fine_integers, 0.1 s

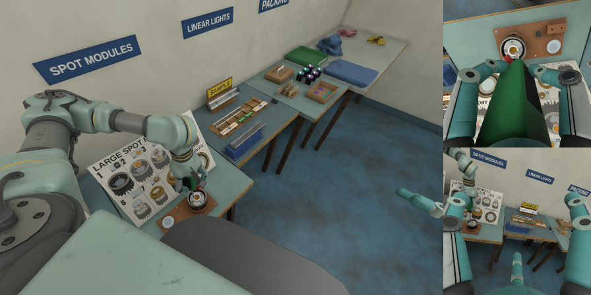R 386 -218 485, 43 90 -8, 87 -44 -22, 142, tips 0 -82 147, 71 41 147, -71 41 147. L 328 261 209, 0 0 -100, -100 -4 0, 41, tips 0 27 146, 26 -8 147, -25 -18 146. Base. Head 25 50. Camera 94 33 757, 58 27 -77, 42 -91 0
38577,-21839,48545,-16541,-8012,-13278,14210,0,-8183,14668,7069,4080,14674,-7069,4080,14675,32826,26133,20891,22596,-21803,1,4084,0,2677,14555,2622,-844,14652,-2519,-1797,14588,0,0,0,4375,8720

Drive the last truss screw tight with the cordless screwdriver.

38586,-21853,48537,-16550,-7995,-13258,14210,0,-8180,14669,7068,4079,14675,-7068,4079,14675,35542,25139,21189,22585,-21810,1,2605,200,277,13454,-348,494,13050,-322,105,13288,-14,2,2,4366,8720
